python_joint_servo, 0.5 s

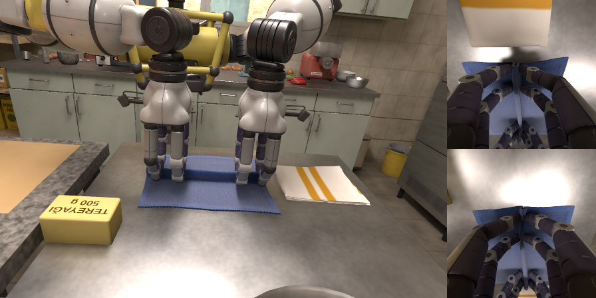R joints 102 18 -98 79 -78 88 74, 773 -85 27, 0 0 -100, -97 24 0, 4, tips 29 -12 235, 29 17 235, -29 15 236, -29 -14 236. L joints 116 12 -126 71 -54 73 31, 826 126 26, 0 0 -100, 97 -25 0, 13, tips 30 4 234, 29 -34 234, -29 -34 234, -29 9 234. Torso joints 537. Camera 1391 -133 388, -87 27 -42, 26 96 9
right.servo_j([1.785, 0.311, -1.716, 1.378, -1.355, 1.529, 1.295])
right.gripper.move(0.004)
right.move_thumb(0.029, -0.012, 0.235)
right.move_index(0.029, 0.017, 0.235)
right.move_middle(-0.029, 0.015, 0.236)
right.move_ring(-0.029, -0.014, 0.236)
left.servo_j([2.027, 0.203, -2.198, 1.231, -0.950, 1.282, 0.541])
left.gripper.move(0.013)
left.move_thumb(0.030, 0.004, 0.234)
left.move_index(0.029, -0.034, 0.234)
left.move_middle(-0.029, -0.034, 0.234)
left.move_ring(-0.029, 0.009, 0.234)
torso.move(0.537)

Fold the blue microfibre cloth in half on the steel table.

right.servo_j([1.781, 0.311, -1.719, 1.378, -1.357, 1.526, 1.295])
right.gripper.move(0.000)
right.move_thumb(0.029, 0.020, 0.219)
right.move_index(0.029, -0.027, 0.211)
right.move_middle(-0.029, -0.031, 0.210)
right.move_ring(-0.029, 0.029, 0.210)
left.servo_j([2.025, 0.204, -2.199, 1.233, -0.952, 1.278, 0.542])
left.gripper.move(0.000)
left.move_thumb(0.030, -0.024, 0.218)
left.move_index(0.029, 0.009, 0.217)
left.move_middle(-0.029, 0.009, 0.216)
left.move_ring(-0.029, -0.031, 0.211)
